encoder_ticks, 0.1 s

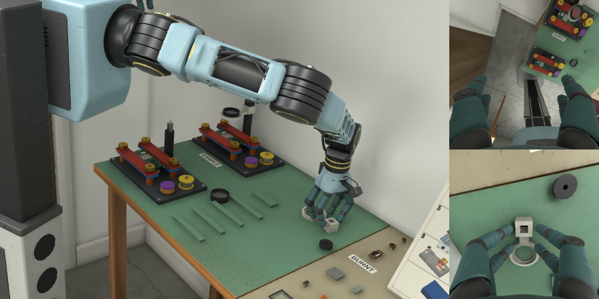R joints 55 77 -88 79 -92 57 34, 403 -518 28, 0 0 -100, -84 54 0, 34, tips 19 -25 131, 19 25 131, -19 25 131, -19 -25 131. L joints 128 36 -97 104 -57 97 -22, 398 106 438, 0 0 -100, 0 -100 0, 112, tips 19 66 131, 19 -66 131, -19 -66 131, -19 66 131. Torso joints 755. Base. Camera -737 -825 759, 79 42 -45, 50 -86 8
2678,2925,1047,2943,1006,2699,2439,34,19,-25,131,19,25,131,-19,25,131,-19,-25,131,3500,2463,939,3234,1398,3155,1798,112,19,66,131,19,-66,131,-19,-66,131,-19,66,131,755,0,0,2048

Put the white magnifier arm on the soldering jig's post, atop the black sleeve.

2676,2920,1046,2938,1006,2694,2438,34,19,-26,131,19,25,131,-19,25,131,-19,-25,131,3500,2463,939,3234,1398,3155,1798,112,19,66,131,19,-66,131,-19,-66,131,-19,66,131,755,0,0,2048
